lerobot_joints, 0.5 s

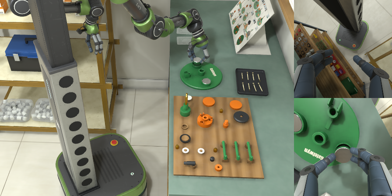R joints -24 28 48 -40 -79 -81, 591 -62 907, -1 2 -100, -41 91 2, 34, tips 0 -26 144, 12 25 146, -12 25 146. L joints -5 -48 128 -15 -95 -75, 118 191 962, -10 -39 -91, -24 90 -36, 50, tips 0 34 145, 12 -33 146, -12 -33 146. Torso joints 825. Base. Camera -351 -1330 2118, 33 64 -69, 89 -46 -1
{"right_j1.pos": -24.5, "right_j2.pos": 27.6, "right_j3.pos": 48.3, "right_j4.pos": -39.9, "right_j5.pos": -79.2, "right_j6.pos": -80.7, "right_grip.pos": 27, "right_thumb_x.pos": 0.0, "right_thumb_y.pos": -25.9, "right_thumb_z.pos": 144.4, "right_index_x.pos": 11.5, "right_index_y.pos": 24.9, "right_index_z.pos": 146.3, "right_middle_x.pos": -11.5, "right_middle_y.pos": 24.6, "right_middle_z.pos": 146.4, "left_j1.pos": -5.3, "left_j2.pos": -48.3, "left_j3.pos": 128.1, "left_j4.pos": -14.9, "left_j5.pos": -94.8, "left_j6.pos": -74.8, "left_grip.pos": 39, "left_thumb_x.pos": 0.0, "left_thumb_y.pos": 34.2, "left_thumb_z.pos": 145.5, "left_index_x.pos": 11.5, "left_index_y.pos": -32.7, "left_index_z.pos": 146.3, "left_middle_x.pos": -11.5, "left_middle_y.pos": -32.7, "left_middle_z.pos": 146.3, "t1.pos": 825.2, "forward.pos": 0.0, "left.pos": 0.0, "turn_left.pos": 0.0}

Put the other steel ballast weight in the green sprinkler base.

{"right_j1.pos": -24.1, "right_j2.pos": 28.8, "right_j3.pos": 43.9, "right_j4.pos": -39.2, "right_j5.pos": -76.1, "right_j6.pos": -79.0, "right_grip.pos": 15, "right_thumb_x.pos": 0.0, "right_thumb_y.pos": -6.8, "right_thumb_z.pos": 138.3, "right_index_x.pos": 11.5, "right_index_y.pos": 7.0, "right_index_z.pos": 140.4, "right_middle_x.pos": -11.5, "right_middle_y.pos": 7.8, "right_middle_z.pos": 141.4, "left_j1.pos": -5.4, "left_j2.pos": -48.3, "left_j3.pos": 128.1, "left_j4.pos": -14.9, "left_j5.pos": -94.8, "left_j6.pos": -74.7, "left_grip.pos": 40, "left_thumb_x.pos": 0.0, "left_thumb_y.pos": 34.4, "left_thumb_z.pos": 145.5, "left_index_x.pos": 11.5, "left_index_y.pos": -33.3, "left_index_z.pos": 146.4, "left_middle_x.pos": -11.5, "left_middle_y.pos": -33.3, "left_middle_z.pos": 146.4, "t1.pos": 825.3, "forward.pos": 0.1, "left.pos": 0.1, "turn_left.pos": 0.0}
